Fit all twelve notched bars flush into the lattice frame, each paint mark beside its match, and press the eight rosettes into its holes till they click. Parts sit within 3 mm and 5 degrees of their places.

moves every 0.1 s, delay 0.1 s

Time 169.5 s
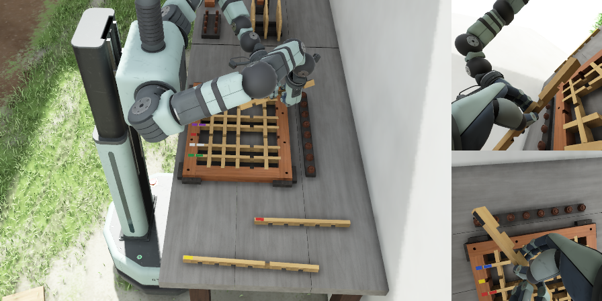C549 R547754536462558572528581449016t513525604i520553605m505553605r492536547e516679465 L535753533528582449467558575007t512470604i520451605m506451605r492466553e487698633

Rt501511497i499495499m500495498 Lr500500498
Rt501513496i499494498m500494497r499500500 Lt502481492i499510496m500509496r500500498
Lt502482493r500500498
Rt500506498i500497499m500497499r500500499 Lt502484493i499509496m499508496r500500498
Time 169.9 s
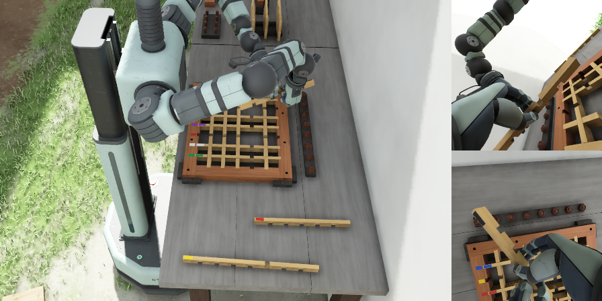C549 R547754536462558572528581449016t513525604i520553605m505553605r491535548e516679465 L535753533528582449467558575007t513470604i520451605m506451605r492466551e487698633

Rt500499500i500501500m500500501r501500500 Lt501485494i498508497m499508497r500500498
Rm500501500 Lt501486495i498507498m499507497r500499498
Rt500499500i500501500m500501500 Lt502485495r500499498
Rt500499500i500501500m500501500 Lt502484494i498508497m499508496
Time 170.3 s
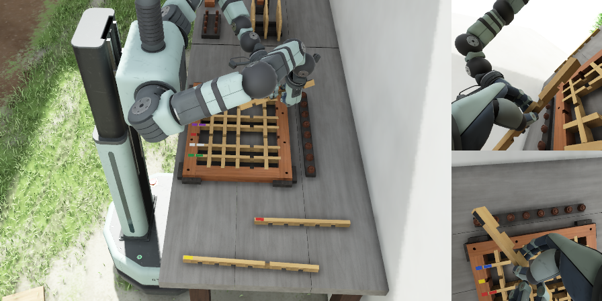C549 R547754536462558572528581449019t513523604i520555606m506554606r492536548e516679465 L535753533528582449467558575007t512470604i520451605m505451605r492465549e487698633

Rt500499500i500502500m500502500 Lr500499499
Rt500495500i500505500m500505500r500499501 Lt501485495m500507497r500499499
Rr500499504
Rt500497500r500498505 Lt502484494
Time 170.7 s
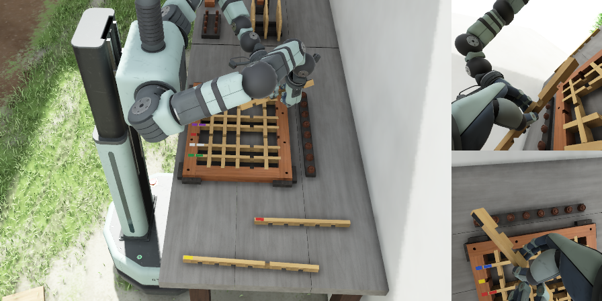C549 R547754536462558572528581449026t513520604i520559606m506559606r492535549e516679465 L535753533528582449467558575007t512471604i519451605m505451605r492464547e487698633

Rr500499505
R500497496r499500504
R503493491
R506488483 Lt501485494
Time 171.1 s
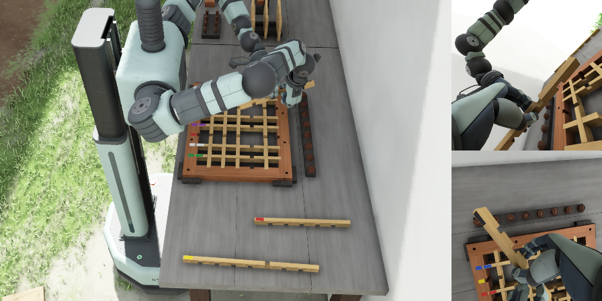C549 R548753535461558572528581449028t513519604i520560606m506560606r492534554e516679465 L535753533528582449467558575007t512470604i519451605m506451605r492464547e487698633

R509483476500499500500r500500501
R509482468498496499500
R506485460495492497500
R500491456493488496500
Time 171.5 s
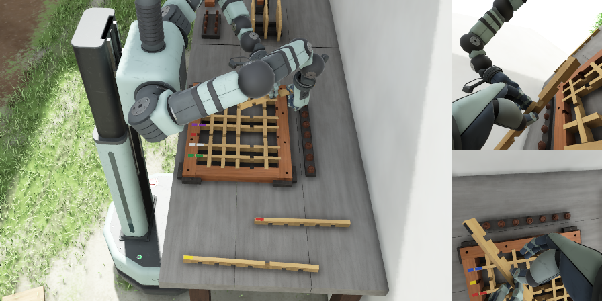C549 R552747524460560569531580448028t513519604i520560606m506560606r491534556e514675461 L535753533528582449467558575007t512470604i519451605m506451605r492464547e487698633

R496496457492485495500 Lt502483494m499508496
R494499459492484494500
R493500459492484493500 L499499499
R493501459493484493500
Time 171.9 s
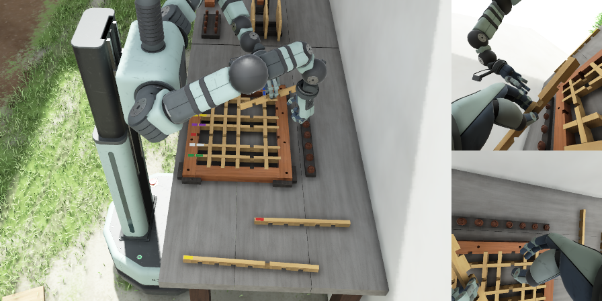C549 R551746506452571552548571448028t513519604i520560606m506560606r491534556e509667456 L535753533528582449467558575007t512470604i519451605m505451605r492464547e487698633

R493501459493484493500
R493500459493484492500 L500500499501499500500
R493500459494484492500 L502500500503497501500
R492500459495484491500 L504500501505494503500
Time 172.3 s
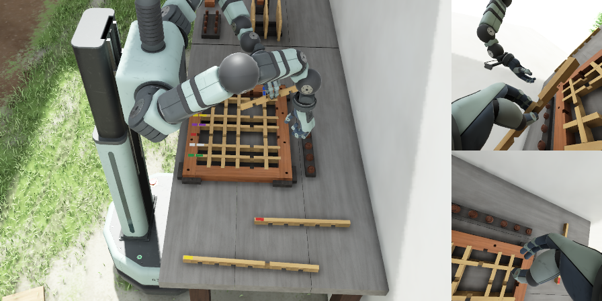C549 R548747488451580533567559455028t513519604i520560606m506560606r491534556e504661449 L536753533528582450466557575007t512470604i519451605m505451605r492464547e487698633

R492501459495485491500 L506500501507491504500
R492501459495485491500 L508501501509489505500
R493501459496484491500 L510502501510487507500t501484494
R493500459497484491500 L512502502510485508500
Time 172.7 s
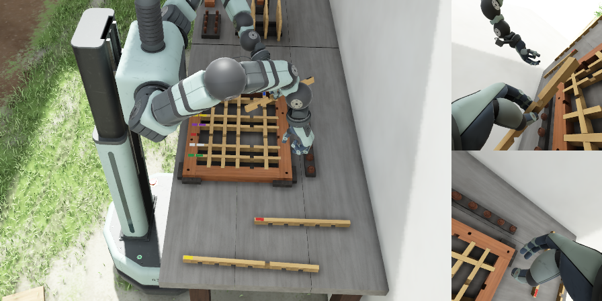C549 R546747471456588517583547469028t513519604i520560606m506560606r491534556e496657439 L539754534528589463452546575007t512470604i519451605m505451605r492464547e489693631

R492500458497484490500 L512502502510485508500
R491501458498484490500 L512502502510485509500
R491501459498484490500 L512502502510485509500
R492501459499484490500 L513502503509485510500e515471465
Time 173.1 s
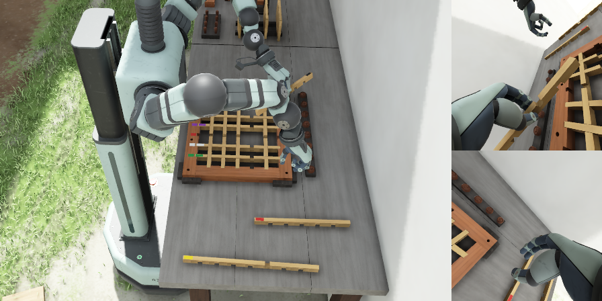C549 R543748453467594505594533488028t513519604i520560606m506560606r491534556e486656426 L544756536521596482432528568007t512470604i519451605m505451605r492464547e496681621

R492501459499484490500 L513502503508485510500e513475465
R492501459500484490500 L512502503507485511500e512479465
R491500459501484490500 L510502503506484511500
R492500464501486491500 L507502503504485508500
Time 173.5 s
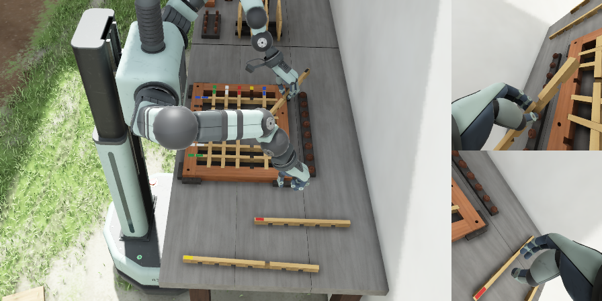C549 R541749433483599498598517513028t513519604i520560606m506560606r491534556e467666405 L550757538506600497414507551007t512470604i519451605m505451605r492464547e503668603

R494501473500489493500e475528475 L502501503502488504500
R496500480500491495500e482550470 L499501504501490502500
R496499482501492496500e485564469 L498501504501490501500
R495499479501492495500e487566476 L497500503501488501500
